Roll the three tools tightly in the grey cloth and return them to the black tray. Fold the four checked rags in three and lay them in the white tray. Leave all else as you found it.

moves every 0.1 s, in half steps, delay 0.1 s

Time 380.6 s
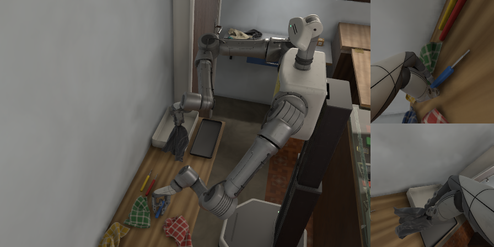C541 R496766559500600500460500592000t518544634i526554636m504548633r489550631e535692616 L475836478485582445598507483006t516465635i517436636m507451568r489453560e538750432

Rt504532484 Lt499505499i499494499m500500502r500501502
Rt504532484 Lt499504500i499495500m500502507r500502505
Rt504532484 Lt500502500m500501505r500501506
Rt504532484 Lm499501507r500501506
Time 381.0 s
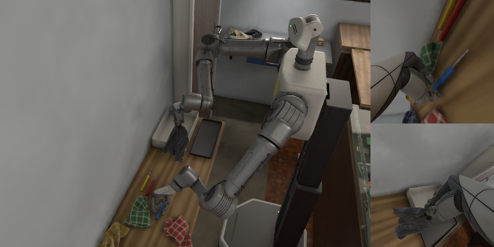C541 R496766559500600500460500592000t518544634i526554636m504548633r489550631e535692616 L475836478485582445598507483012t515469634i516431635m507453572r489454564e538750432

Rt504532484 Lt500499500m499500506r500501505
Rt504532484 Lm499500506r500502504
Rt504532484 L502498501m500500502
Rt504532484 Lm500500501
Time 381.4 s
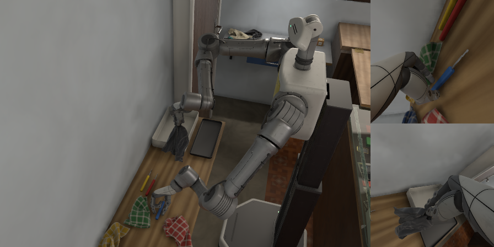C541 R496766559500600500460500592000t518544634i526554636m504548633r489550631e535692616 L475836478485582445598507483011t515469634i516430635m507453579r489456570e538750432

Rt504532484 Lm500500501r500500501
Rt504532484
Rt504532484 L502494501502500499500
Rt504532484 L504476501508502498500e493480483
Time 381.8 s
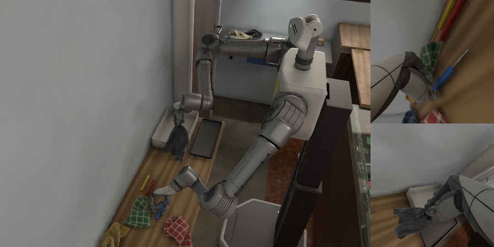C541 R496766559500600500460500592000t518544634i526554636m504548633r489550631e535692616 L475836478485582445598507483011t515469634i516430635m507453580r489456571e538751432

Rt504532484 L504458501515504496500e495464466
Rt504532484 L504452501521506494500e501458456
Rt504532484 L507452502525506493500e505458455
Rt504532484 L508458506527506493500
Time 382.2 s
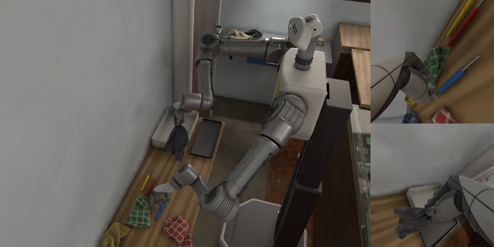C541 R496766559500600500460500592000t518544634i526554636m504548633r489550631e535692616 L475829479486589456598506481011t515469634i516430635m507453580r489456571e538744425

R502498501t504532484 L509466510527506491500
Rt504532484 L510470516528506490500
Rt504532484 L511472520530506490500
Rt504532484 L516474523532506489500
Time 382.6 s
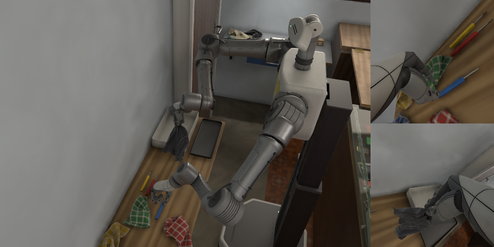C541 R496766559500600500460500592000t518544634i526554636m504548633r489550631e535692616 L477822482491597476597503477011t515469634i516430635m507453580r489456571e540736416

Rt504532484 L517476525532504489500
Rt504532484 L515478525532504489500e509476479
Rt504532484 L514480523530504490500e508480483
Rt504532484 L514484523527504491500e507486488
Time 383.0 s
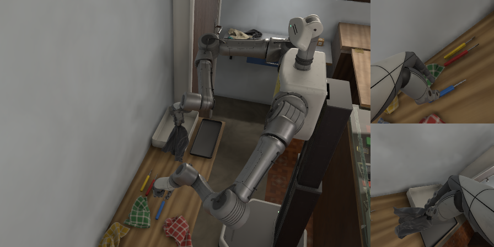C541 R496766559500600500460500592000t518544634i526554636m504548633r489550631e535692616 L481817489500600502596501474011t515469634i516430635m507453580r489456571e544730409

Rt504532484 L512488522523504492500
Rt504532484 L510490516517504495500
Rt504532484 L509494510512502497500
Rt504532484 L506496507
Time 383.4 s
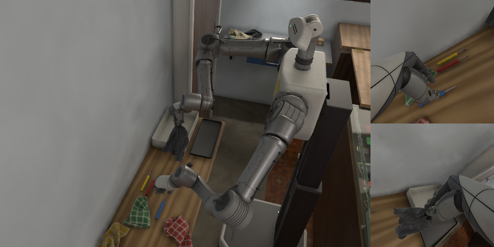C541 R496766559500600500460500592000t518544634i526554636m504548633r489550631e535692616 L483815493504599515596500471011t515469634i516430635m507453580r489456571e545728408

Rt504532484 L503498503502500499500
Rt504532484
Rt504532484
Rt504532484
Rt504532484 Lt499503501i500496501m500500503
Rt504532484 Lt498514502i501483503m499497518r500502510
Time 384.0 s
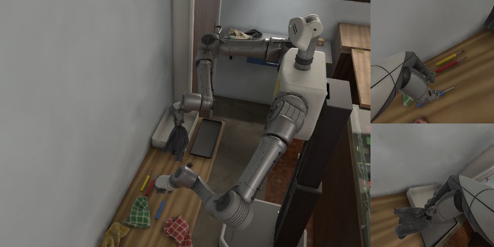C541 R496766559500600500460500592000t518544634i526554636m504548633r489550631e535692616 L483815493505599517596500471011t515469634i516430635m507453580r489456571e545728408

Rt504532484 Lt495528501i504471502m498478542r499492537
Rt504532484 Lt495534498i507466498m499453548r498464555
Rt504532484 Lt496527497i506475496m501445532r499435545
Rt504532484 Li505487497m502459512r501441520
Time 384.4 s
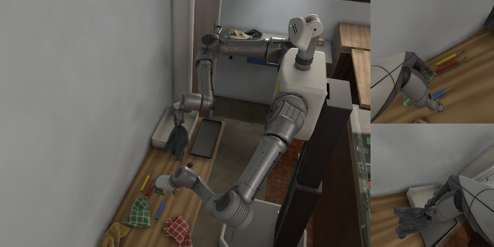C541 R496766559500600500460500592000t518544634i526554636m504548633r489550631e535692616 L483815493505599517596500471077t510501635i522395637m505420631r488436623e545729408

Rt504532484 Li502496499m501478501r501471502
Rt504532484 Lr501488498
Rt504532484 Lt500498501i500503501m500500499r500498499
Rt504532484 L503498505506500498500t501494501i500507501m500506500r500503500
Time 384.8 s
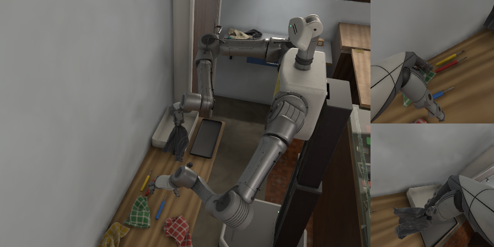C541 R496766559500600500460500592000t518544634i526554636m504548633r489550631e535692616 L483815493505599517596500471104t509510633i525388635m506388635r489389631e545729408

Rt504532484 L505498511512500497500t501491500i500510500m500510500r500508500
Rt504532484 L509500518517500495500t501491500i500510499m500511500r500510500
Rt504532484 L510502522523500494500i500509499m500511500r500510500
Rt504532484 L513504526527500493500i500509500m500510500r500511500
